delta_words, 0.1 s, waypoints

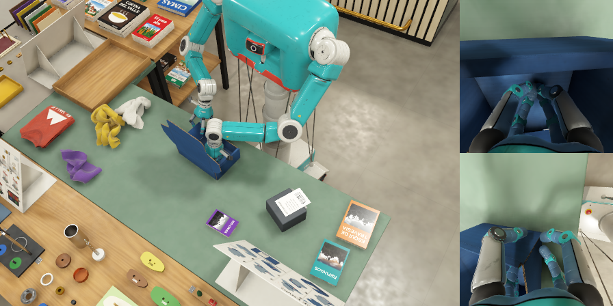R -252 1468 1155, -22 94 -27, 97 24 2, 30, tips 0 -28 122, 17 0 120, 0 16 120, -36 0 123. L -194 1485 986, -13 99 -1, 4 -1 -100, 0, tips 0 4 123, 6 0 123, 0 -5 123, -6 0 124. Base. Camera 1501, -7 82 57, 100 8 0

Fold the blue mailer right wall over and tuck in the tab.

R left 2 down 2 away 2 tipaway 0 close 1t500500500m500500500r509500498 L up 20 tipaway 1 tipright 1t500475481i467500471m500534470r534500469 B499500500
